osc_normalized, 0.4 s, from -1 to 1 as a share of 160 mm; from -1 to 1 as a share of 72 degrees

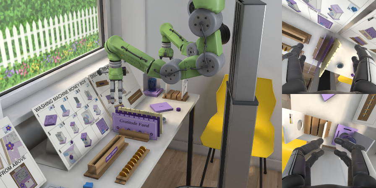R 276 -453 173, 1 -1 -100, 100 1 1, 27, tips 18 -21 146, 18 21 146, -18 21 147, -18 -22 147. L 484 61 201, 0 0 -100, 18 -98 0, 126, tips 18 74 147, 18 -74 147, -18 -74 147, -18 74 147. Base. Camera 157 1512 812, 13 -92 -38, -99 -13 -1

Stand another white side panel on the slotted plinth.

[-0.091, 0.098, -0.023, 0.004, 0.002, -0.178, 0.57, 0.000, 0.000, 0.000, 0.000, 0.000, 0.000, 0.000, 0.000, 0.000, 0.000, 0.000, 0.000, 0.000, 0.002, 0.000, 0.000, 0.000, 0.000, -1.00, 0.000, 0.000, 0.000, 0.000, 0.000, 0.000, 0.000, 0.000, 0.000, 0.000, 0.000, 0.000, 0.000, 0.000, 0.000]
